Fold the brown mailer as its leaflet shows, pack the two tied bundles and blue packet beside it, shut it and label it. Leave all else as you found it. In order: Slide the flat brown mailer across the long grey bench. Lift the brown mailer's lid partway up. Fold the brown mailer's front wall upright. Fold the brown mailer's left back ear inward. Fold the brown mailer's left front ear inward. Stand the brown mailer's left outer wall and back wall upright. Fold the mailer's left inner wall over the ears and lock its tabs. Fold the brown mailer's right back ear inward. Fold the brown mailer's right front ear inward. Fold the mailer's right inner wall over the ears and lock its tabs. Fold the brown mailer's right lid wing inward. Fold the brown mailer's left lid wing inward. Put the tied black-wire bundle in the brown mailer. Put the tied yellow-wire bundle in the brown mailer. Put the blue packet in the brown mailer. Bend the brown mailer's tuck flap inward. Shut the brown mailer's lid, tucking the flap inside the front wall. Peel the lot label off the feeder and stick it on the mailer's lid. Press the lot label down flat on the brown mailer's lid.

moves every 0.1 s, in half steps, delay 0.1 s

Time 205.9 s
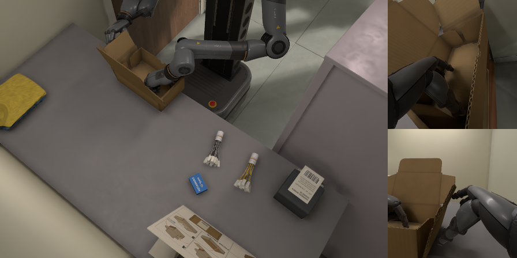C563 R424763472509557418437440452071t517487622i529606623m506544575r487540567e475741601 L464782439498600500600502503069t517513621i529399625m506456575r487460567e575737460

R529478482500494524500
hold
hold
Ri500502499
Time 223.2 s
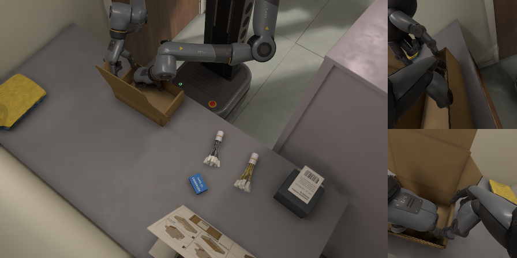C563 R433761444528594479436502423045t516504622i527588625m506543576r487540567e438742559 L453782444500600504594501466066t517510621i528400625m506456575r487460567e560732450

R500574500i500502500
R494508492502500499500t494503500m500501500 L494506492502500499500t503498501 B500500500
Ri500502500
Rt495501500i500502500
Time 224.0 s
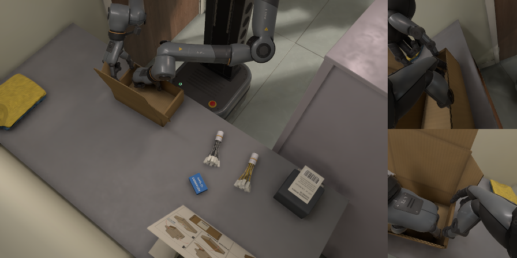C563 R432761443529594482437504422046t514505623i527590625m506544575r487540567e437742557 L452781444500600505594502466062t518509622i528405626m506456575r487460567e560732450

Lt499499500
Rt501502501 Li499504501
Rt501502501
Rt501502501
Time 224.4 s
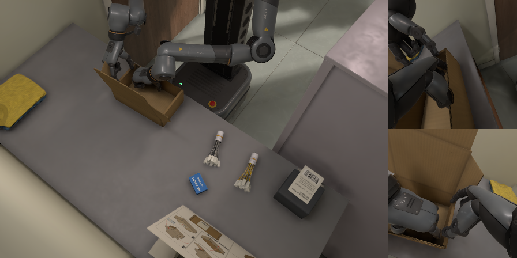C563 R432761443529594482437504422046t515504623i528590625m506544575r487540567e437741558 L452781444500600505594502466062t518509622i528405626m506456575r487460567e560732450

Li500503500
Rt501500500m500499500 Li500502500
Ri500500501 Li500501500
hold
Rt500499500 Li500501500
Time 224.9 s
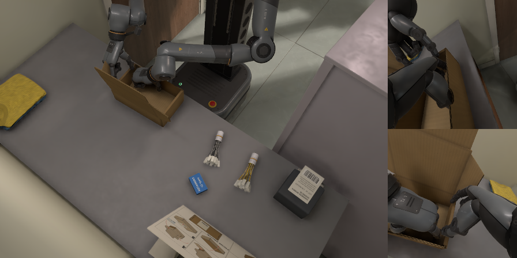C563 R432762443528594481437503422045t517505624i528590626m506543575r487540567e437742558 L452781444500600505594502466062t518509622i528405626m506456575r487460567e560732450

Ri500499500
Lt499499500
R499504498i500499499m500501500 Li500501500
hold
Rt500499499
hold
Ri500502500
Rt499499500 Li500502501
hold
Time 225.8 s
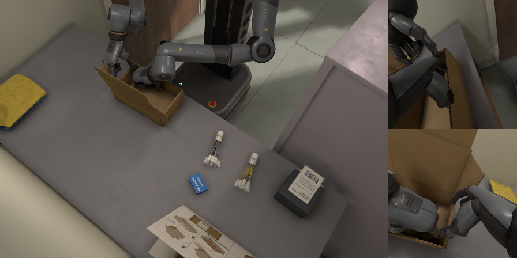C563 R432762443528594481437503422046t517504623i527588625m506544575r487540567e437742558 L452782444500600505594502466062t518509622i528404626m506456575r487460567e560732450

Li500503501
Ri500502499 Li500502500
hold
Rt499500500 Li500501500
Ri500502500
hold
Rm500499500
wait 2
Rt499500500 Li500501500
hold
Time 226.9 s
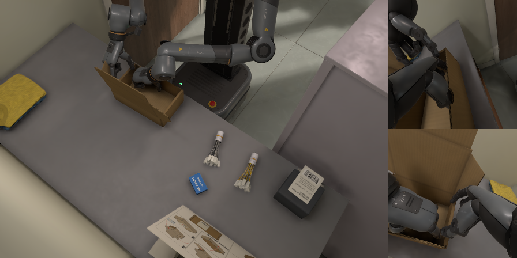C563 R432762443528594481437503422046t517504623i527590625m506544575r487540567e437742558 L452782444500600505594502466062t518508622i528404626m506456575r487460567e560732450

hold
Rm500501500
Rt499501500
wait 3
Li500502500
Ri500500501 Li500502501
hold
Li500503501
hold
Li500502500
Li500501500
Ri500500499
Li500501500
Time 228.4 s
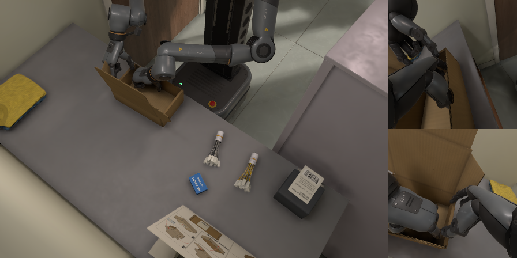C563 R432762443528594481437503423046t517504623i527589625m506544575r487540567e437742558 L452781444500600505594502466062t517509622i528404626m506456575r487460567e560732450

Li500501500
Rm500499500 Li500500499
Li500501500
Li500501500
Li500502501
hold
Rm500501500
Ri500501500
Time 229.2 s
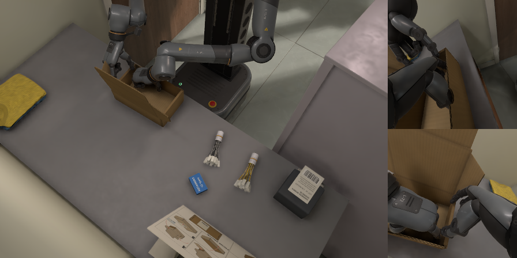C563 R432762443528594481437503422045t517504623i527589625m506543575r487540567e437742558 L452781444500600505594502466062t517508622i528404626m506456575r487460567e560732450

hold
Rt498500501
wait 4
Rt498500499
hold
hold
R499482498t499499499 L503514498
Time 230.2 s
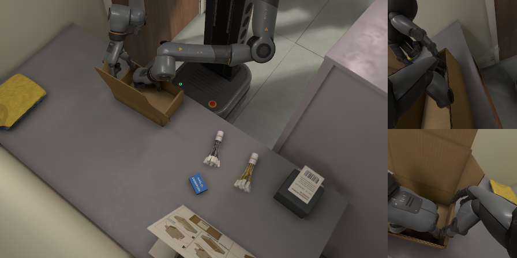C563 R432762443528594481437503423046t517504624i527589625m506544575r487540567e437742558 L452781444500600505594502466062t517508622i528404626m506456575r487460567e560732450

R494462502500498500500 L503518498
R473456517493490493500t500499500
R449466535487482485500
R436472541483480483500t501500501m500499500
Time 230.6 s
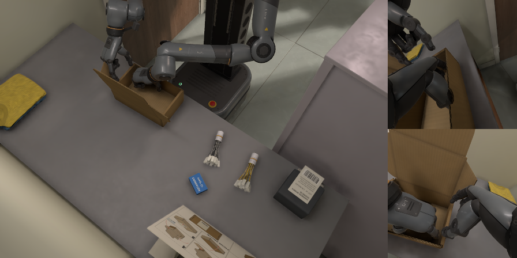C563 R430756444530593480439503421047t516503623i527589625m506544575r487540567e435741559 L452782444499600505594502466062t517509622i528404626m506456575r487460567e560732450

R435474537482480481500 Li500501500
R443480524484486477500m500499500
R448484510484494472500m500501500
R452490502483498470500m500501500
